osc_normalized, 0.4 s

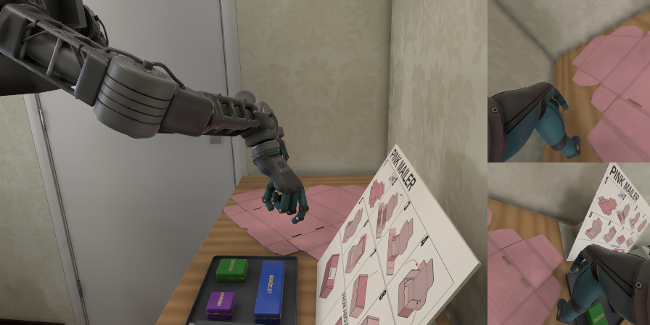R 537 -189 909, -15 8 -99, 57 -81 -15, 40, tips 15 9 117, 15 83 116, 6 43 75, -10 40 66. L 573 217 898, -16 4 -99, -98 -15 16, 38, tips 15 -10 119, 15 -83 121, 6 -43 74, -10 -40 66. Base. Camera 397 -1003 1283, 7 96 -28, 99 -10 -7

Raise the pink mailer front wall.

[0.031, -0.040, -0.059, -0.021, 0.035, 0.032, 0.37, 0.001, 0.028, -0.031, 0.000, -0.030, -0.040, 0.000, 0.000, -0.009, 0.000, 0.005, -0.007, 0.055, 0.012, -0.077, 0.000, 0.000, 0.000, 0.27, 0.001, 0.028, -0.075, 0.001, -0.018, -0.088, 0.000, 0.000, 0.019, 0.000, 0.000, 0.016, 0.000, 0.000, 0.000]
